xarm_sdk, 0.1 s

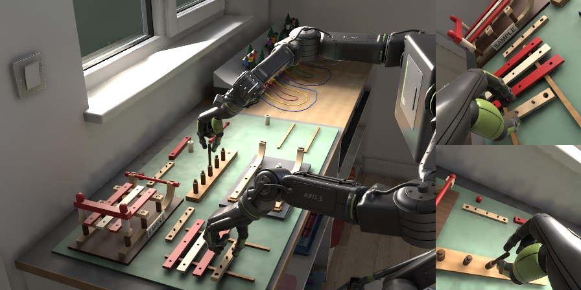R 616 -37 122, 7 12 -99, 87 -50 0, 7, tips 15 31 124, 16 62 125, 7 44 75, -10 40 66, -22 39 59. L 520 324 50, 2 7 -100, -97 26 0, 23, tips 15 -28 124, 23 -66 125, 6 -66 125, -10 -40 66, -21 -39 59. Base. Camera 405 1185 763, 13 -88 -46, -99 -14 -2
right.set_servo_cartesian([615.6, -36.7, 121.5, 179.9, -8.0, 60.2])
right.set_gripper_position(64)
right.move_thumb(15.2, 30.8, 124.4)
right.move_index(15.5, 62.4, 125.3)
right.move_middle(6.6, 43.8, 74.6)
right.move_ring(-10.1, 40.4, 66.0)
right.move_little(-21.7, 39.3, 59.3)
left.set_servo_cartesian([520.0, 324.2, 49.9, -179.9, 4.0, -104.8])
left.set_gripper_position(203)
left.move_thumb(15.0, -27.9, 124.3)
left.move_index(23.3, -65.7, 125.4)
left.move_middle(6.2, -65.9, 125.3)
left.move_ring(-9.7, -40.3, 66.0)
left.move_little(-20.9, -38.8, 59.5)
base.move(0.0, 0.0, 0.0)

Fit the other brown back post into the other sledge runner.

right.set_servo_cartesian([615.6, -36.9, 105.7, 179.8, -8.0, 60.2])
right.set_gripper_position(60)
right.move_thumb(15.2, 31.0, 124.4)
right.move_index(15.3, 62.1, 125.7)
right.move_middle(6.6, 43.9, 74.6)
right.move_little(-21.4, 39.4, 59.3)
left.set_servo_cartesian([519.9, 324.1, 50.0, -179.9, 4.0, -104.8])
left.set_gripper_position(202)
left.move_thumb(15.1, -27.7, 124.4)
left.move_index(23.2, -65.3, 124.9)
left.move_middle(6.2, -65.6, 124.8)
left.move_ring(-9.8, -40.4, 65.5)
left.move_little(-21.5, -38.8, 59.5)
base.move(0.0, 0.1, 0.0)
